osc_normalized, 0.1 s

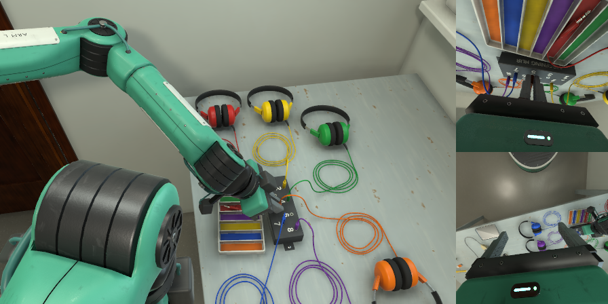R 547 -110 338, 0 0 -100, 0 100 0, 110. L 755 187 50, 59 6 -81, -8 100 1, 7. Camera 612 -236 764, 5 63 -77, 100 -8 0

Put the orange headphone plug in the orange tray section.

[0.002, 0.000, -0.001, 0.000, 0.000, 0.000, -1.00, 0.001, 0.001, 0.037, 0.000, 0.000, 0.000, 0.99]
